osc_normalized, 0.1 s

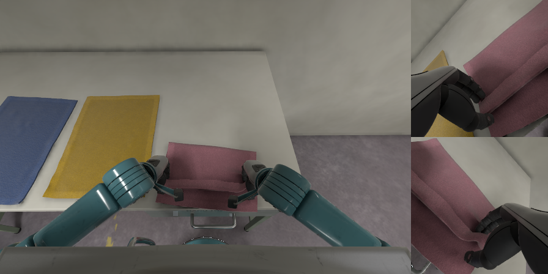R 305 -123 832, -17 0 -99, 99 0 -17, 41, tips 15 22 124, 21 78 124, 4 78 125. L 319 122 832, -16 0 -99, -99 0 16, 33, tips 15 -23 125, 21 -71 126, 4 -71 125. Base. Head 0 57. Camera 129 0 1375, 54 0 -84, 0 -100 0

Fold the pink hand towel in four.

[-0.010, 0.007, 0.002, -0.002, 0.014, 0.000, -0.02, 0.000, 0.000, 0.000, 0.006, 0.000, -0.003, 0.000, 0.000, 0.000, -0.017, 0.006, 0.002, 0.001, 0.023, 0.000, 0.11, 0.000, 0.000, 0.000, 0.000, 0.000, 0.000, 0.000, 0.000, 0.000, 0.000, 0.000, 0.000, 0.000, 0.000]
